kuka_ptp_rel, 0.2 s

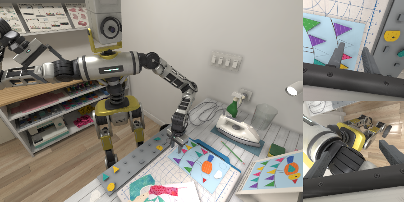R joints 137 96 -72 134 -16 105 -139, 127 -242 1264, -8 55 -83, 48 -71 -52, 110. L joints 19 52 -42 111 50 -88 -26, 355 269 824, 1 0 -100, -92 -38 -1, 40. Torso joints 477. Base. Camera 832 -7 1489, -81 24 -54, 29 96 -2

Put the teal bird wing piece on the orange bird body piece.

L: PTP_REL {A1 -5.56, A2 3.44, A3 -2.25, A4 10.04, A5 -3.06, A6 1.10, A7 2.29}
